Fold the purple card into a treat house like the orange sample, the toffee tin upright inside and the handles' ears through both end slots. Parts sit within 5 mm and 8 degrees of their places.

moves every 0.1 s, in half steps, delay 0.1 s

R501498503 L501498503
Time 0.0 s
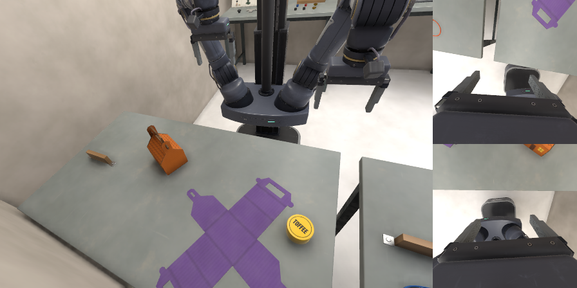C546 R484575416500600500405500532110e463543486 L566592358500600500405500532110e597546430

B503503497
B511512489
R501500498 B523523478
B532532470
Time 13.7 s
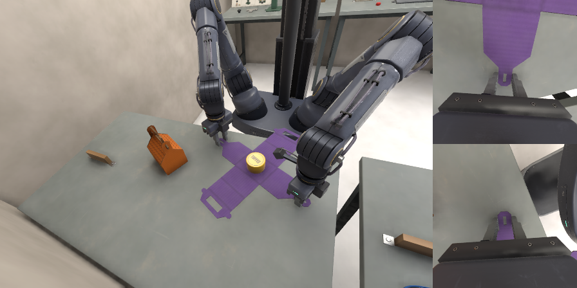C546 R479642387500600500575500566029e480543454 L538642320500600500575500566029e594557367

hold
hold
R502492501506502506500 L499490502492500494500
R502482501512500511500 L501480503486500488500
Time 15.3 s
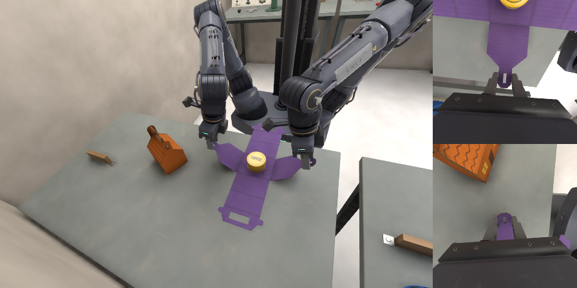C546 R473623367482598507534499594030e483546439 L544624341518598492534501594030e598546385

R523470455496464485500 L480470554504464515500
R526474457497464486500 L474472550504464515500
R531476461497464486500 L470476545503464517500
R535478466498464484500 L466478543502464516500
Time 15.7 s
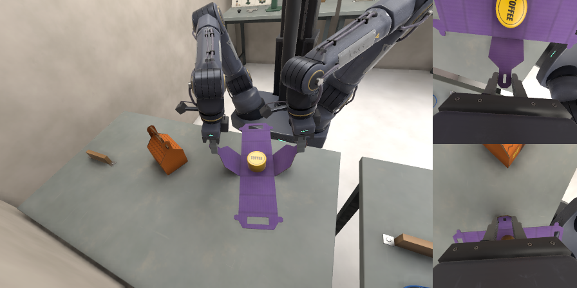C546 R477617357491600501508499600030e482548434 L540617352509600498507501600030e602544391

R538480472501464484500 L465480537499464516500
R537484474500464486500 L464484531497464515500
R533488479501464488500 L468488526498464513500
R527492482501464491500 L475490526499464509500
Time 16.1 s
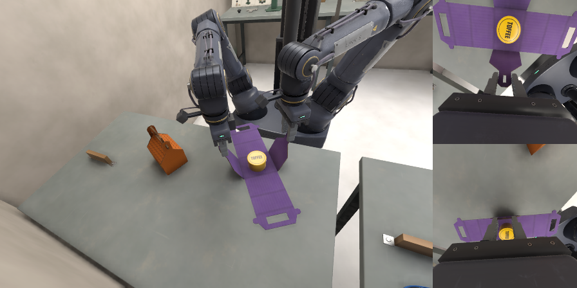C546 R485613350501600501479500598030e482552428 L533613360498600498479501598030e604544394

R516498477502464494500 L485496529498464506500
R503502473499466497500 L496502534501464503500
R495510465497466501500 L508510542503466499500
R488516458497468505500 L515516549502468497500
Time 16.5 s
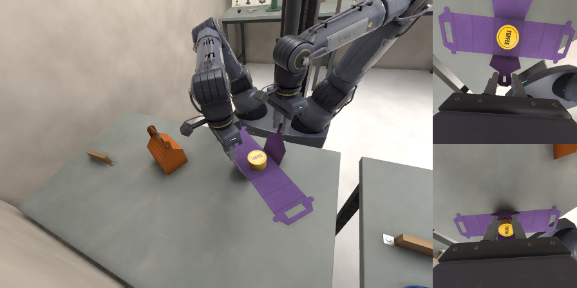C546 R489612345506600503453500588029e482556421 L529613366494600496453501588029e605543396

R485524451496468507500 L518524556503468495500
R484530448493468507500 L517530557506468494500
R489534449493470507500 L511536556507470493500
R495536453492474504500 L507538551507474493500
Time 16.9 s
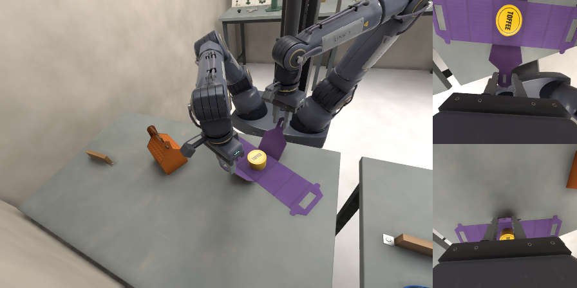C546 R486617334501600501433500574030e483563412 L533617377498600498433500574030e608543399

R499534463493480503500 L504534541505482496500
R501528474496488502512 L501528530502488497512
R501514488498494503500 L499516516501494498500
R499504497
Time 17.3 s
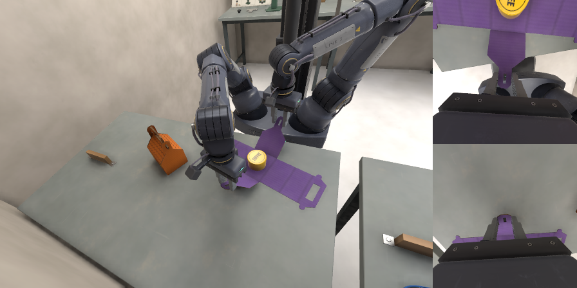C546 R485625325498600498422500563030e484570405 L534625386502600502422500562029e606543398

hold
hold
L501498503
hold
hold
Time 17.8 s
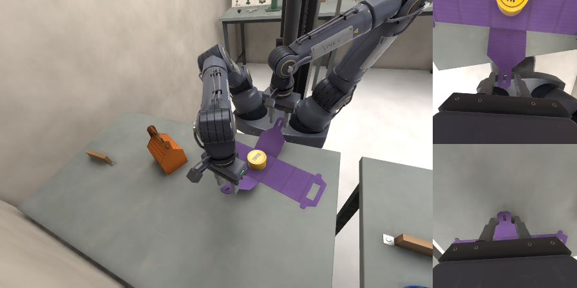C546 R485625325498600497422500562042e484570405 L534626387502600502422500562042e606543398

hold
R497484508500500500497 L503484495500500500497
R493470517500500500493 L507470486500500500494
R487472544 L515472460
R480486573501500498495 L521486432499500502490
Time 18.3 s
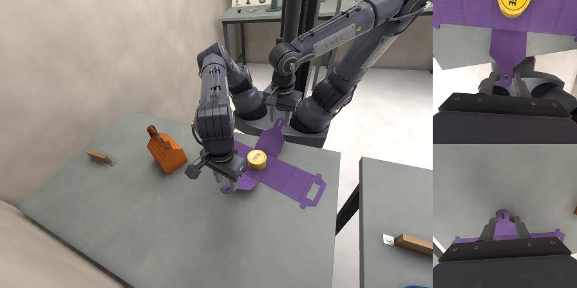C546 R484622327498600497422500562037e484568407 L534622385502600502422500562042e607543399

R472504595e455444588 L524504410
R470520608501500498496 L527520395497500501496
R472526614 L529528389
R473526615503500499497 L531526390497500501497
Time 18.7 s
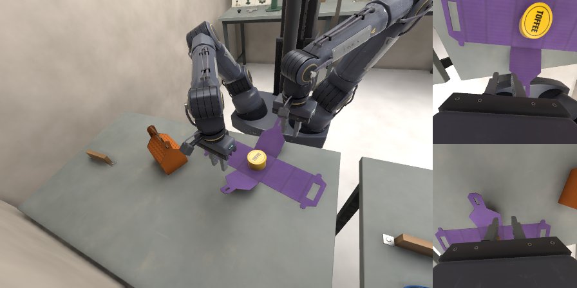C546 R478623348498600497422500562028e474553430 L540624363501600502422500562028e606544396

R474528613504500498500 L528526391
R473528615 L530526388
R472528614 L529526389496500502500
R473524607503500499500 L527526395
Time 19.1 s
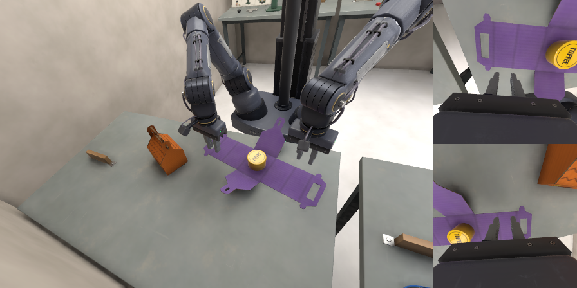C546 R473629370499600498422501562025e472548446 L546629342501600501422500562025e602545389

R482518584 L520520420
R488512557 L513514446
R494506530 L506506473
R499502509501500498500
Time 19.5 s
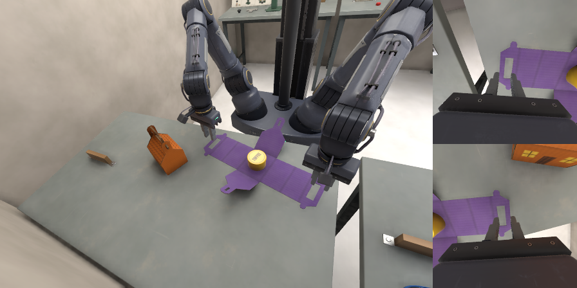C546 R468633388500600499422500562025e472545461 L550633324500600500422500562025e598548380

hold
hold
R500512500 L501512503
R497526501 L502526504500498500500
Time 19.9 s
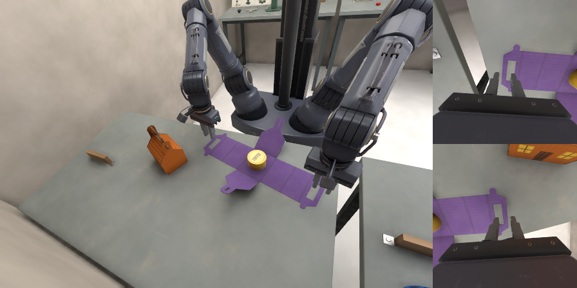C546 R468634389500600500422501562025e472545461 L551634323500600500422500562025e598549380

R497534501502500501500 L502534504
R500534500502498501492 L501532503500498500492
R502526501 L501526503
R501516503 L501516503
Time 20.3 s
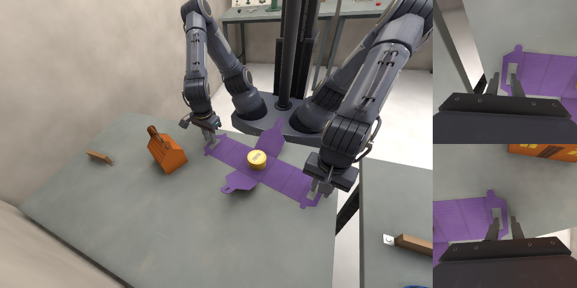C546 R468640388500600501421500562025e471546458 L551640323500600500421500561025e597550378

L501506503500502500492
R501502503499500502493 L502500501500500500493
L500500500500500500496
R502502501500500500495 L499500502500500500495
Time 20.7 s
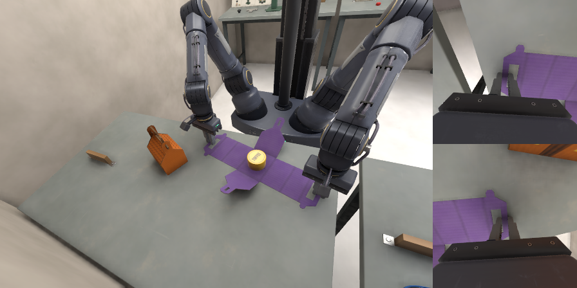C546 R468642389499600500421499562013e470546457 L551642323500600500421500561012e597550378

L499500502500500500495
R502502501500500500495
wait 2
R502496501505500503500 L499492502494500494500
R502488501509500511500 L499484502487500487500
R502482501512500515500 L498478503483500482500
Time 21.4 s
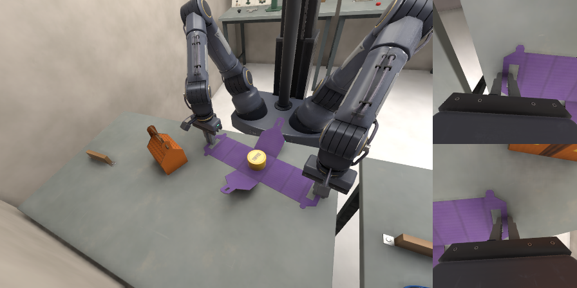C546 R468642389497600502421496562012e471546456 L551642323504600497421505561012e596549379

R502478501515500517500 L498474503481500478500
R503478499515500520500 L497472505479500474500
R504478498517500521500 L496472507479500474500
R505478496515500520500 L494474508481500475500
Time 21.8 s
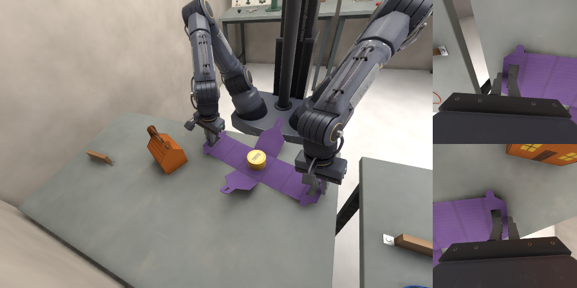C546 R468638389484598512423480561012e473546452 L551637324519597484424525560012e592548381

R507478497515500520500 L493472507481500475500
R509480497515500520500 L489472509479500474500
R511480495515500520500 L488474511479500474500
R512478493515498520500 L487476513481500475500
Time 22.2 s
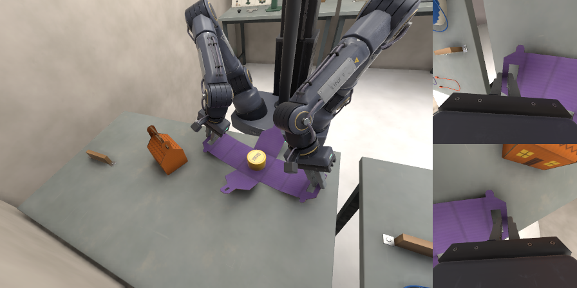C546 R469634388469592524428460557012e476547444 L549632325538588470431548554012e586547383

R512480493513498516500 L485478512481500478500
R509488494508500510500 L488484511488500485500
R508494496504500505500 L494494506
R511488495509500511500 L503508499508500513500
